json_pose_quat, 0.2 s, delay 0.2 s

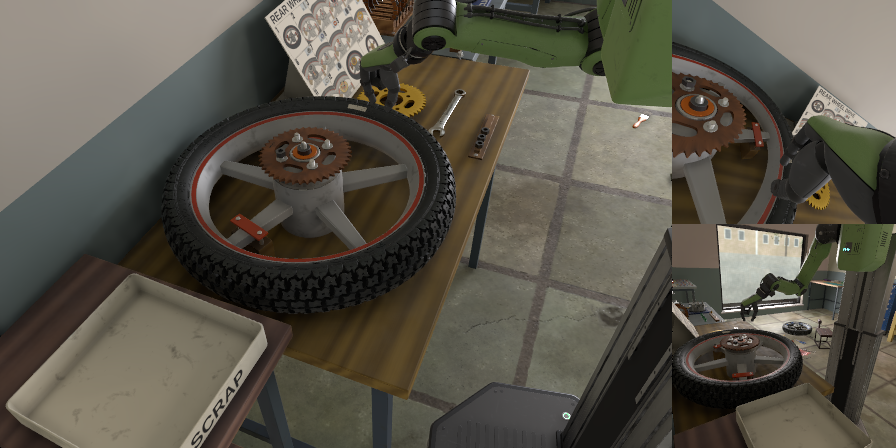R 419 -355 208, 0 -10 -99, 83 -55 6, 13, tips 15 27 125, 15 67 126, 6 43 74, -10 40 66. Base. Camera 272 550 777, 19 -69 -70, -97 -22 -6
{"arm": {"position": [0.419, -0.355, 0.208], "rotation": [0.045, 0.880, 0.472, -0.024], "gripper": 0.013, "thumb": [0.015, 0.027, 0.125], "index": [0.015, 0.067, 0.126], "middle": [0.006, 0.043, 0.074], "ring": [-0.010, 0.040, 0.066]}, "base": [0.000, 0.000, 0.000]}

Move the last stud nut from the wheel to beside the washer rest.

{"arm": {"position": [0.493, -0.295, 0.227], "rotation": [0.001, 0.866, 0.501, 0.002], "middle": [0.006, 0.044, 0.074], "ring": [-0.010, 0.040, 0.067]}}
